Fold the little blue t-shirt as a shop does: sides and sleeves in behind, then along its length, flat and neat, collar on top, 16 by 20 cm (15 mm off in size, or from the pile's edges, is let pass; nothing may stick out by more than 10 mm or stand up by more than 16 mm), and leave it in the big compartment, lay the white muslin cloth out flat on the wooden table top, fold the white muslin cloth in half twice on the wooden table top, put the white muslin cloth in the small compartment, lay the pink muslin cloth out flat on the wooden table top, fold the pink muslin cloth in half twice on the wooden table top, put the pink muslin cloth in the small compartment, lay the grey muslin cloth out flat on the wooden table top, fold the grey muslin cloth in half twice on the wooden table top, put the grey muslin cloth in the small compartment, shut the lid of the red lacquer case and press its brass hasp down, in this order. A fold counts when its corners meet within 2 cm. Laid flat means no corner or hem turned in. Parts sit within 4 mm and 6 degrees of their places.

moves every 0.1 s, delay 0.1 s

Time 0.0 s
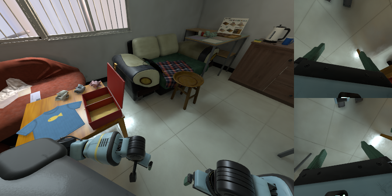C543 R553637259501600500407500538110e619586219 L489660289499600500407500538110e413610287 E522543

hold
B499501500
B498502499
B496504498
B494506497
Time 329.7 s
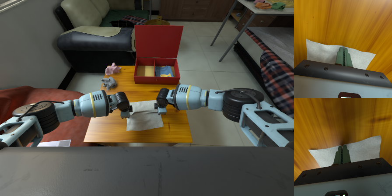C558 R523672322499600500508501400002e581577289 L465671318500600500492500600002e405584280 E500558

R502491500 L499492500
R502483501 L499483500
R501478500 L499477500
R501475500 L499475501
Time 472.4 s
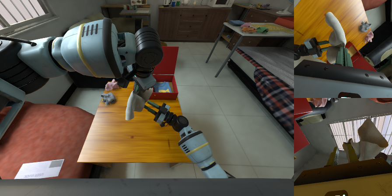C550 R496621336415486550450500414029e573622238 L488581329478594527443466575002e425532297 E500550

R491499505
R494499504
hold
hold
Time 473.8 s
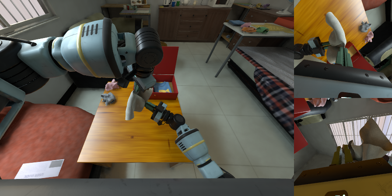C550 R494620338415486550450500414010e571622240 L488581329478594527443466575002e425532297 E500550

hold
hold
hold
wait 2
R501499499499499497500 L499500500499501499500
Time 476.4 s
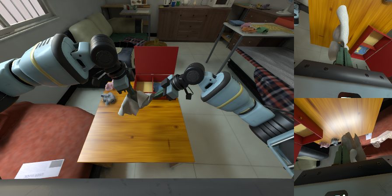C550 R511601334442581511485503401002e602575281 L483587329528595514485490598002e398545289 E500550

R508486497497494484500 L499505500496506495500
R508486497498495484500 L499504500497506494500
R507486496498495484500 L499505500497506494500
R507486496498495485500 L499505499497506495500
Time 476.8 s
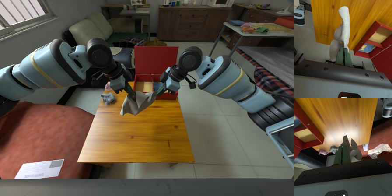C550 R515595333463593504493502400002e596565288 L482589329536593506493496600002e396549288 E500550

R507486497498495487500 L500504500497506495500
R506490498499496489500 L500504500498504496500
R503493498499497492500 L500503500499503497500
R501496499 L500501500499502499500
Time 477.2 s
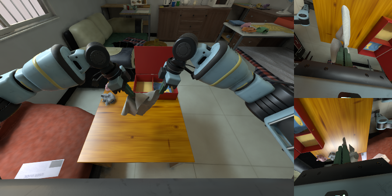C550 R517590332478598500499500400002e591558292 L482591329542591500500499600002e395552287 E500550

L500500500
hold
hold
hold
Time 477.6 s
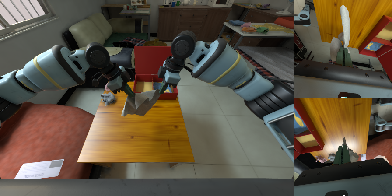C550 R517590332479598500499500400002e591558292 L482591329542591500501500600002e395552287 E500550

L500500500500500500505
hold
L500500500500500500510
hold
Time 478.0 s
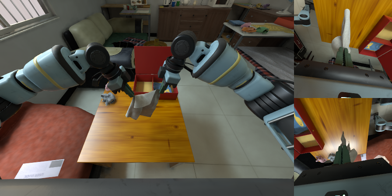C550 R517590332479598500499500400002e591558292 L482591329542591500501500600014e395552287 E500550

hold
hold
L500500500500500500511
R500499500
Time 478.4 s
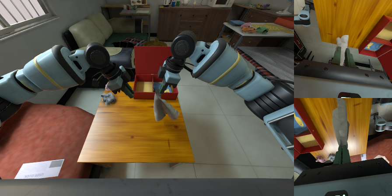C550 R517590332479598500499500400002e591558292 L482591329542591500501500600025e395552287 E500550

R500498500 L500500500500500500509
R500498500 L500500500500500499500
R500497500500500498500 L497501500500500496500
R499495500500500496500 L491501500500500493500
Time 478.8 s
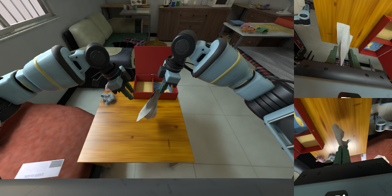C550 R517589332480598500499500400002e591557292 L482591329545590499501500600034e394553286 E500550

R498493500500500495500 L484502500500500490504
R498491499500499495500 L480504500500500489500e475509481
R498491499500499495500e491487505 L480504500500500489500
R498492500500500495500e491483505 L483504500500500489500
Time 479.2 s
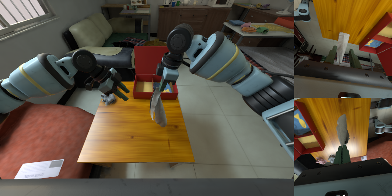C550 R517585331487599500500500400002e587552294 L474592329558582500501500600038e385557279 E500550

R498493500500500495500e494484503 L488506500500500489500
R498494500500500497500e496488502 L493508500500500488500
R499495500500500498500e496490502 L496511501499500487503
R499496500500500498500e495493502 L497514501500500487500
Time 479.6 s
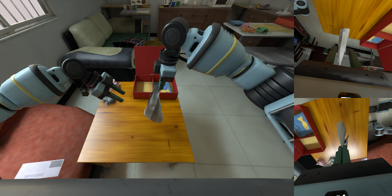C550 R516582332493600500500500400002e585547295 L470596329572570499501500600041e379563272 E500550

R499496500500500498500e497493501 L497517501500500487500
R499496500500500498500e497492501 L497520501500500487500
R498496500500500498500e497489501 L498522501500500487500
R498497500500500498500e496490501 L499525501500500487500
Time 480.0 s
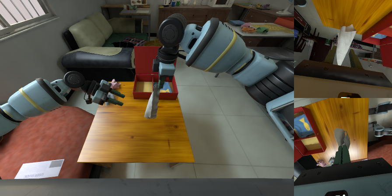C550 R515581331496600500499500400002e583543296 L469604330584554499501500600041e378572267 E500550

R499497500500500498500e496490501 L499526501500500487500
R500498500500500498500e497490501 L500526501500500488500
R500499500500500498500e499492500 L500524501499500490500
L500518501500500492500
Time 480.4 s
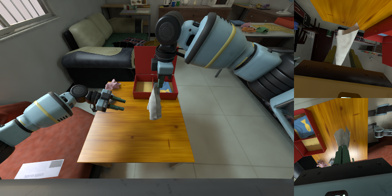C550 R515579331499600500499500400002e582539296 L469615330592538499501500600041e382583263 E500550

L500510501500499495500
L500505500
hold
L500500500
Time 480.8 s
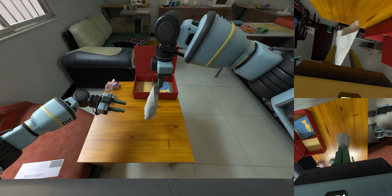C550 R515579332499600500499500400002e582539296 L468618331594534500500500600041e383586263 E500550

hold
hold
hold
hold
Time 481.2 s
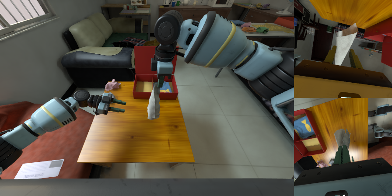C550 R515579332499600500499500400002e582539296 L468618330594534500500500600041e383586263 E500550

hold
hold
hold
hold
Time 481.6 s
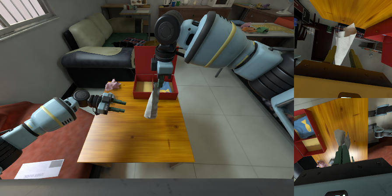C550 R515579332499600500499500400002e582539296 L468618330594534500500500600041e383586263 E500550

hold
hold
hold
hold
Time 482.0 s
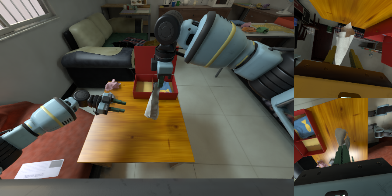C550 R515579332499600500499500400002e582539296 L468618330594534500500500600041e383586263 E500550

hold
hold
hold
hold
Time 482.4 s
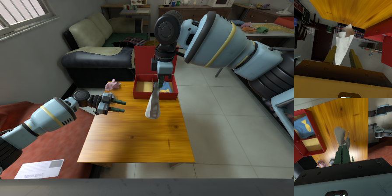C550 R515579332499600500499500400002e582539296 L468618330594534500500500600041e383586263 E500550

hold
hold
hold
hold
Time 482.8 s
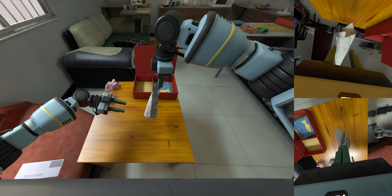C550 R515579332499600500499500400002e582539296 L468618330594534500500500600041e383586263 E500550

hold
hold
hold
hold
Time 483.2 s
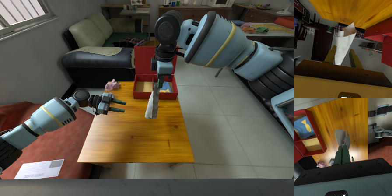C550 R515579332499600500499500400002e582539296 L468618330594534500500500600041e383586263 E500550

hold
hold
hold
hold
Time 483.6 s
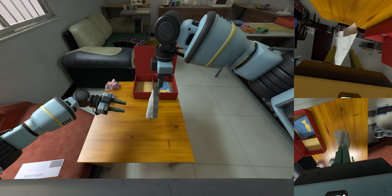C550 R515579332499600500499500400002e582539296 L468618330594534500500500600041e383586263 E500550

hold
hold
hold
hold
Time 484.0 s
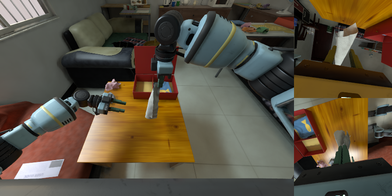C550 R515579332499600500499500400002e582539296 L468618330594534500500500600041e383586263 E500550

hold
hold
hold
hold
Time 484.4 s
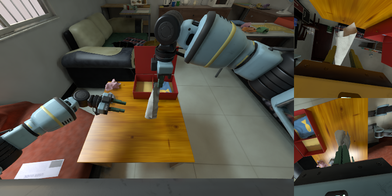C550 R515579332499600500499500400002e582539296 L468618330594534500500500600041e383586263 E500550

hold
hold
R500500500500502499500
R500500499500506499500 L500501500500500499500
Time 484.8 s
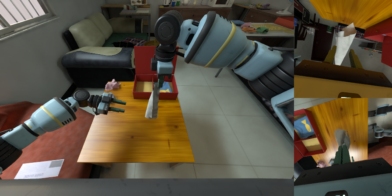C550 R515579332500600500498500400002e582539296 L468618330594534500500500600041e383586263 E500550

R500500499500510500500 L501502500500499498500
R500500500499513500500 L501503499500498498500
R500500500499515500500 L501503499501498498500
R500500499500516500500 L501503500501498497500
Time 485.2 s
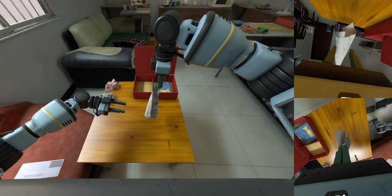C550 R515579331500600500479500402002e582539296 L469619330595532502498500600041e383587261 E500550

R501500499500516500500 L502503500500498497500
R501500499500516500500 L503504499500497497500
R500500499500517500500 L503503500500497497500
R500500499500517500500 L503503500500498497500
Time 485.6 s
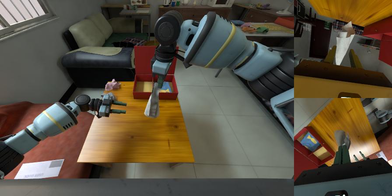C550 R515579331500600500456500410002e582539296 L470621330596527506494500600041e384590259 E500550

R500500499500516500500 L503503500500498498500
R501500499499516500500 L504503499500498498500
R501500499499516500500e502497499 L504502499500498497500
R501500499500517500500 L504502500501498497500
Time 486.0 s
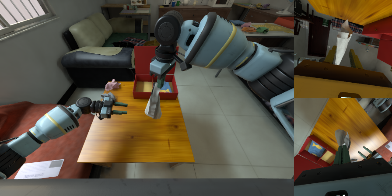C550 R515580330500600500435500424002e583539296 L471622330597523508491500600041e385592258 E500550

R500499499500517500500 L504502501501498497500
R500500498500516500500 L504504500500498497500
R500500499500516500500 L504502500500497498500
R500500499500516500500 L504502500500497498500
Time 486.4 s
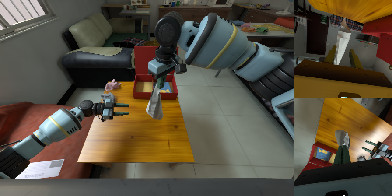C550 R515580330500600500418500443002e583539296 L473624330597520512488500599041e386595256 E500550

R500500499500516500500 L504502500500498497500
R500500499500516500500 L505502500500498497500
R501500498499516500500 L505503500500498498500
R501500498499516500500 L505502500500498497500
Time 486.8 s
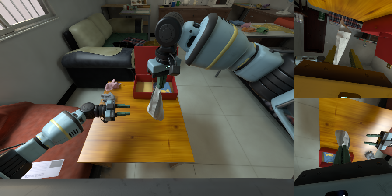C550 R515580329500600500406500465002e584540296 L475625330598516515485500599041e388597255 E500550

R500500499500516500500 L505501500501498497500
R500500499500517500500 L505502500501498498500
R500500498500517500500e501496500 L505502500500498499500
R500500498500516500500 L506502500500498498497
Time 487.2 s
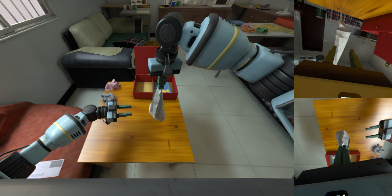C550 R516580329500600500401500490002e584539296 L477625330598512518482500598041e389599254 E500550

R500500499500516500500 L506502500
R500500499499516500500 L506501501501498498500
R501500499499516500500 L507501501501498498500
R500500498500516500500 L508502501500498498500
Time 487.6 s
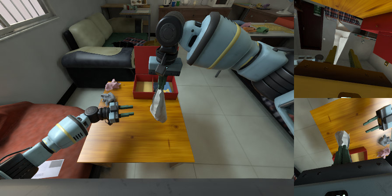C550 R516579328500600500401500514002e584539295 L480626330597509521479500598038e391602253 E500550

R500500498500516500500 L508502502500498499500e505502501
R500500498500516500500 L509502501500498498497e505502501
R500500499500516500500 L509501501501498498500
R501500499500517500500 L509502501501498498500
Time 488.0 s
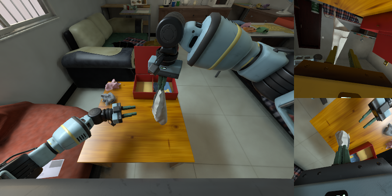C550 R516580327500600500408500538002e585539295 L484627331597507524476500597035e394604253 E500550

R501500498499517500500 L508501502
R500500498499516500500 L509501502500498499500
R500500498500516500500 L510501502500498498500
R500500498500516499500 L510501501500498498497
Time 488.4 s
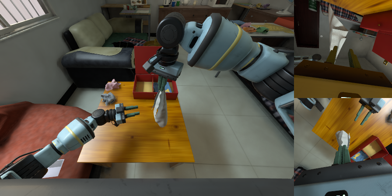C550 R516580326500600500420500560002e585539295 L488627332596504526474500596035e397606253 E500550

R501500498500516499500 L510501502501498498500
R500499498500516500500 L510501502501498498500
R500499499500516500500 L511501502
R500500498500515500500 L510501502500498499500
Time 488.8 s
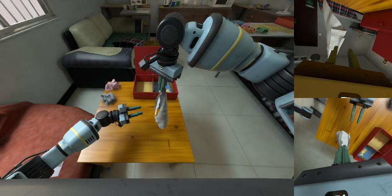C550 R516579326500600500437500578002e585539295 L493628332596502529471500596032e401608253 E500550

R500501498500511500500 L507501501
R501500499500507500500e503498499 L505501500500499499500
R500500500500504500500
hold
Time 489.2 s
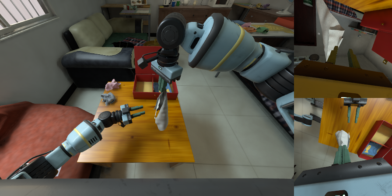C550 R516579325500600500447500585002e586539295 L495628333595500530470500595032e403610252 E500550

hold
hold
hold
hold
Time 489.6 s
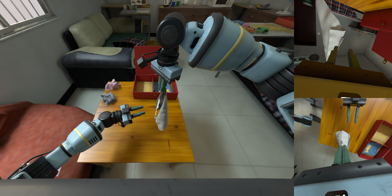C550 R516579325500600500447500585002e586539295 L495628333595500530470500595032e403610252 E500550

hold
hold
hold
hold
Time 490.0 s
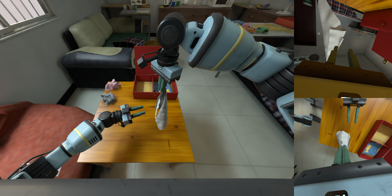C550 R516580325500600500447500585002e586539295 L495628333595500530470500595032e403610252 E500550

hold
hold
hold
hold
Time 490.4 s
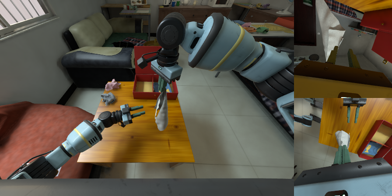C550 R516580325500600500447500585002e586539295 L495628333595500530470500595032e403610252 E500550

hold
hold
hold
hold
